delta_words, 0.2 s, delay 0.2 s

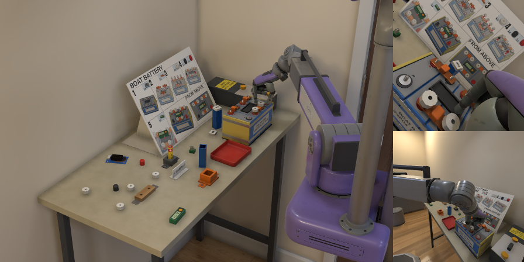R 257 1105 2129, 0 100 1, -93 0 36, 12, tips 15 26 122, 15 69 123, 7 36 87, -9 31 78, -18 32 71. Base. Camera 1245, 0 50 86, 100 0 0

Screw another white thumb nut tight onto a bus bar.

R down 2 away 1 tipnear 1 ccw 53 close 3t500504500i500498500m500500500r500500500l500500501
